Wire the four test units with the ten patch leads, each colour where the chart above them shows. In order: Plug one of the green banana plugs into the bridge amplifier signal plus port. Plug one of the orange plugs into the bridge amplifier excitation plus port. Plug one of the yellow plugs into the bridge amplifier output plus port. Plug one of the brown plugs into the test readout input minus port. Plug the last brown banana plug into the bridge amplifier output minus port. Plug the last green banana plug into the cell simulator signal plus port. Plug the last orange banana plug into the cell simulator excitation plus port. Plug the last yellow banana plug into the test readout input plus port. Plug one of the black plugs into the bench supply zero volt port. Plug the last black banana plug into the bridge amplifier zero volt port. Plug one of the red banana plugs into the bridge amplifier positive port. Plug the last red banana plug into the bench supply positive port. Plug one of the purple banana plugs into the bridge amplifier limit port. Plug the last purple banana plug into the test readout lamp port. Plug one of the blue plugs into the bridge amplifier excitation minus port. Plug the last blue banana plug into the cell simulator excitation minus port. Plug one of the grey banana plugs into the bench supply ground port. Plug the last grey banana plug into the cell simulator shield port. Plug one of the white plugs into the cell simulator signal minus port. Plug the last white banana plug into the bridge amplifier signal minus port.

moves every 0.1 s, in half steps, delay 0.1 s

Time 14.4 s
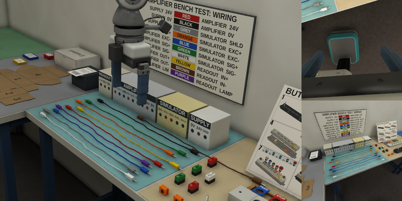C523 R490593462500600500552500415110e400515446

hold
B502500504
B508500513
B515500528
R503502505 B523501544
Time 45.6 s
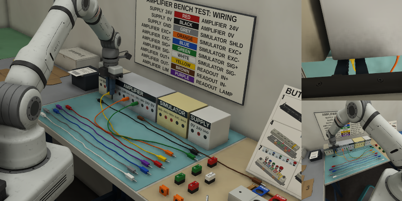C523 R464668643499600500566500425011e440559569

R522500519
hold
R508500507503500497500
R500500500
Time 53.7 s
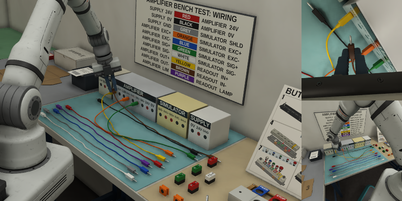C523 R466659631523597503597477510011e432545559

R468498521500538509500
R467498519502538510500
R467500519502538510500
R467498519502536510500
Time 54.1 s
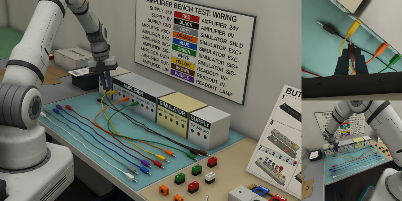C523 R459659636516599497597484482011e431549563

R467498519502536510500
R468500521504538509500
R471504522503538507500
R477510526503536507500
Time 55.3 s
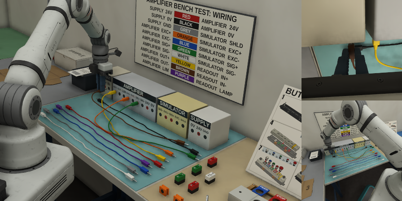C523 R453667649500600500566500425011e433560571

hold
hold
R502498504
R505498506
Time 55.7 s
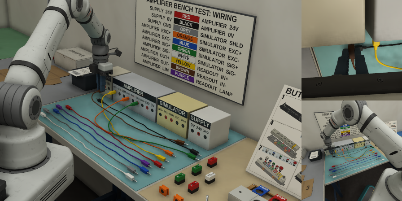C523 R453667649500600500566500425011e433560571

R510500508
R514500511
R515498513
R516500515
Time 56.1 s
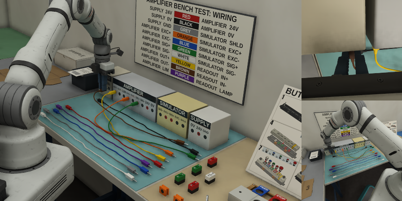C523 R455666651500600500566500425011e435562572

R519498518
R522498519
R521500517
hold
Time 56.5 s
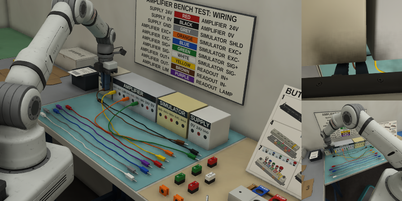C523 R457666653499600498566500425011e436566574

R510500507
R500500500
R499500498
hold
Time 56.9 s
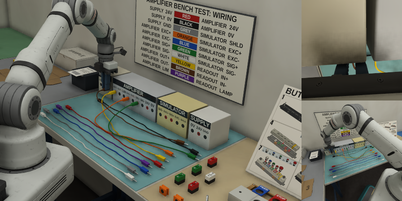C523 R457667653500600500566500425011e436564573

R499498498
hold
R499498498500500500510
R499498498500500500509
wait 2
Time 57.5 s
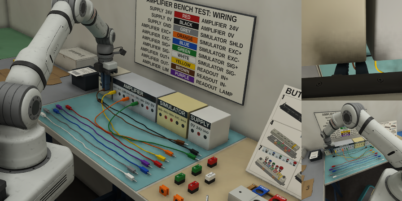C523 R457666653500600500566500425018e436564573

hold
hold
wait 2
R496486495
R494472487500502500500
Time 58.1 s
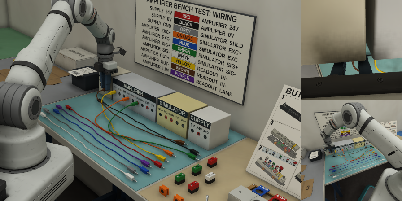C523 R457666653500600500566500425020e435563572

R508464465503508501500
R526468442505516502500
R545480426505524502500
R556492420507530501500
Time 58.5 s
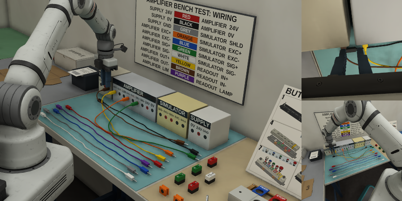C523 R460659644499600503559503419020e437552564

R562498419508532503500
R564498418508532503500
R564500418509530500500
R562500419509530500500
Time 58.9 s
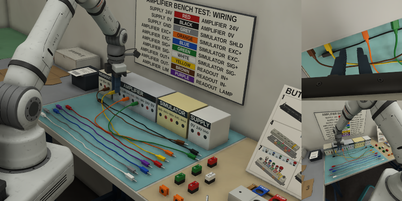C523 R474659626499600509538509408020e444542552

R562498419508532498500
R564498420508532498500
R564500420508530498500
R564500418508530498500
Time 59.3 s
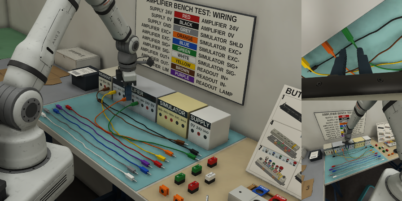C523 R487659608503599516516516402020e449536541

R564500418507532497500
R564498418507532497500
R564498420507532497500
R566500419507530497500
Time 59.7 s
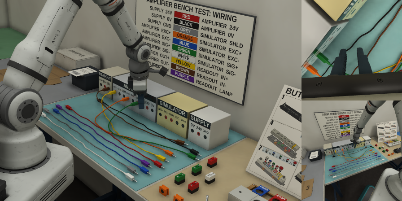C523 R501659590509597521493522403020e454532530

R565500417506530495500
R565502417506532495500
R565506422506532495500
R566514423506530493500
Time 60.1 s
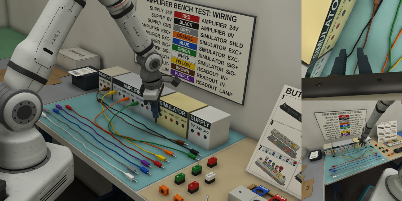C523 R513659574516596523473527407020e457530523

R564526433504526494500
R555532446503522497500
R539530465503514497500
R522522481
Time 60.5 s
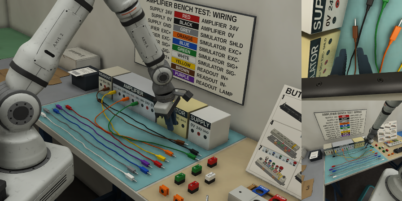C523 R528665558525594523456532416020e466534518

R507512492
hold
R500500500
hold
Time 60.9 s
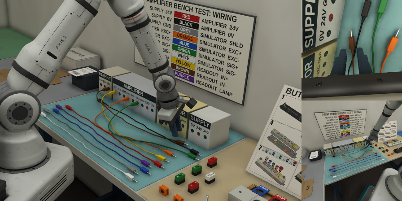C523 R530667556526594523455532417020e468535518

R501502502500500500497
R503510503
R509522505
R512532508
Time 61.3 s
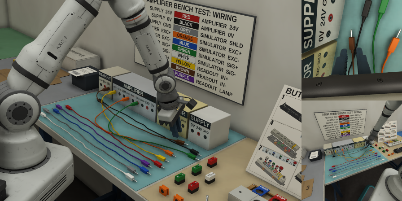C523 R531670557526594523455532417017e470536519

R513536509500502500500
R509534509
R507526506
R503512503
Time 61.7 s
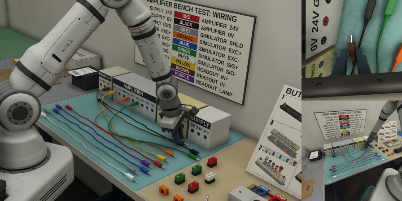C523 R533677559526594522454532417017e475542522

hold
R500502500500500500483
hold
hold
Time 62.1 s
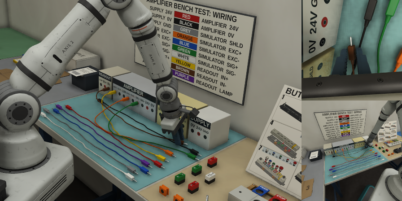C523 R533677559526594522455532417014e475542522

hold
R500504500
hold
hold
R497490497
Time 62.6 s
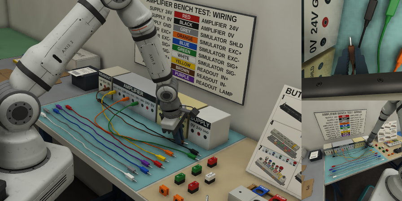C523 R533677559526594523455533417011e475542522

R490474493498498501500
R483446486498490501500
R473426484496484502500
R455428503493476503500
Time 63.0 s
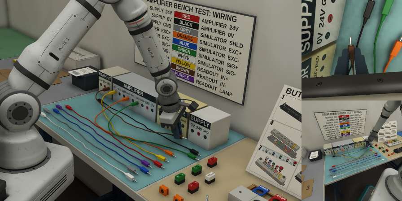C523 R529666556524594523460531414011e468534518

R439442530491472504500
R430466554493470503500
R428486568493468503500
R429498576493468503500
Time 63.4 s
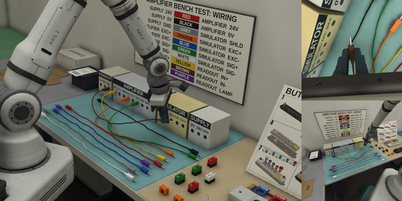C523 R515658567517596521480524405011e457529520

R430500578492470502500
R429500576492470502500
R429500576492468502500
R429500576492468502500
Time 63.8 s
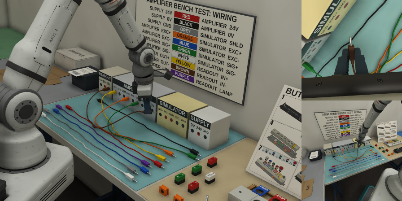C523 R500658584511598518502518402011e451530529

R431500576494468501500
R431500576493470499500
R430500574493470499500
R431500576493468499500
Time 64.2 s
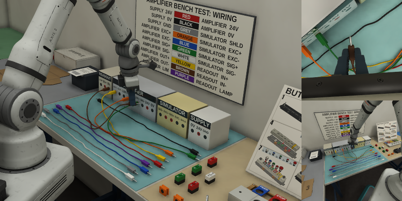C523 R485658601508599514525512404011e445532538

R431500576493468499500
R431500576492470497500
R431500576494470496500
R438504577494470496500
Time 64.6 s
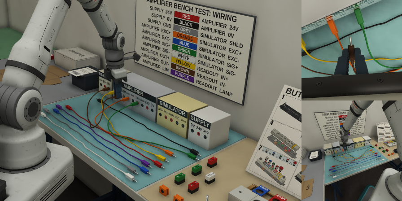C523 R470658618507599510547505412011e438537548

R450512573495472498500
R475526566497476497500
R498534554497478497500
R511532534497486499500
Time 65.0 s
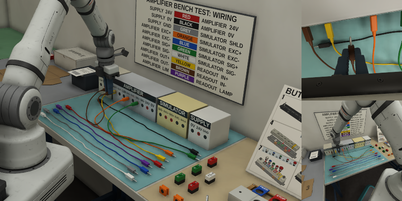C523 R464663632508599507564500423011e436546559

R513522518499494498500
R510510507
hold
hold
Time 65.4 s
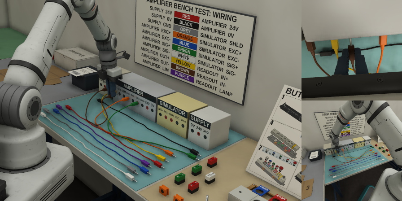C523 R466666635509599507566500425011e437549562

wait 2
R503500503
R506500508
R509500511
R514498511
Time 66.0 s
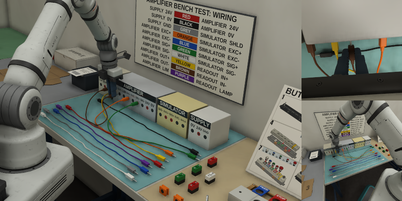C523 R466666635509599507566500425011e438550562

R516498510
R516500515
R519500518502500499500
R522498519
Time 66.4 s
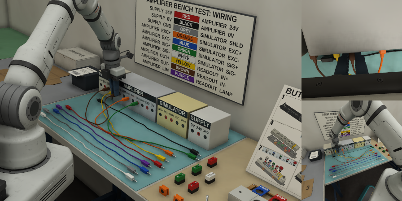C523 R469666638508599507566500424011e439552563

R520500519
hold
R508500507
R500500500
